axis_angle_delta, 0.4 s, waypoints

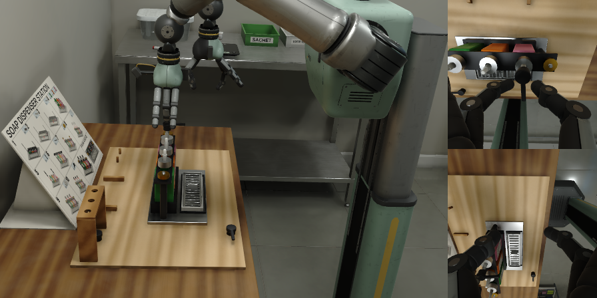R 400 -239 262, 0 0 -100, -100 -9 0, 59, tips 0 -39 145, 23 102 129, 0 37 147, -23 103 129. L 509 -66 233, 0 1 -100, -5 -100 -1, 22, tips 0 21 144, 23 -96 134, 0 -19 147, -23 -97 134. Base. Camera 453 1257 764, -7 -90 -43, -100 5 6

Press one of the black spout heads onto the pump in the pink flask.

right position: 0.0 0.0 0.0; gripper: 5.9; thumb: 0.0 0.0 0.0; index: 0.0 -0.1 0.1; middle: 0.0 0.0 0.0; ring: 0.0 0.0 0.0
left position: 0.0 0.0 -0.1; rotation: -0.60 0.80 -0.08 0.4; gripper: 0.8; thumb: 0.0 -0.7 0.0; index: 0.0 -0.7 -0.5; middle: 0.0 0.8 0.0; ring: 0.0 -0.6 -0.5
base: 0.0 0.0 0.0
